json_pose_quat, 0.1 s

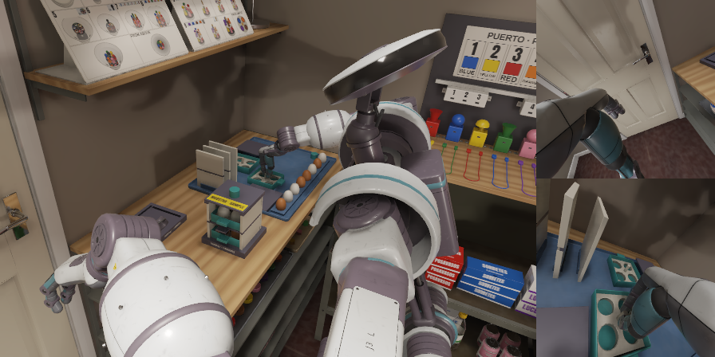R 515 -649 50, 2 -5 -100, 71 -70 5, 0, tips 23 44 153, 26 70 156, 9 56 79. L 547 418 304, 1 0 -100, -100 -1 -1, 119, tips 22 14 152, 30 -130 154, 6 -130 154. Base. Camera 99 837 931, 23 -83 -51, -95 -29 5
{"right": {"position": [0.515, -0.649, 0.050], "rotation": [0.026, 0.921, 0.388, -0.001], "gripper": 0.000, "thumb": [0.023, 0.044, 0.153], "index": [0.026, 0.070, 0.156], "middle": [0.009, 0.056, 0.079]}, "left": {"position": [0.547, 0.418, 0.304], "rotation": [0.004, -0.709, 0.705, -0.003], "gripper": 0.119, "thumb": [0.022, 0.014, 0.152], "index": [0.030, -0.130, 0.154], "middle": [0.006, -0.130, 0.154]}, "base": [0.000, 0.000, 0.000]}

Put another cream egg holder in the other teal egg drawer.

{"right": {"position": [0.515, -0.649, 0.048], "rotation": [0.025, 0.922, 0.387, -0.002], "thumb": [0.022, 0.043, 0.153], "index": [0.026, 0.071, 0.155]}, "left": {"position": [0.547, 0.417, 0.304]}}
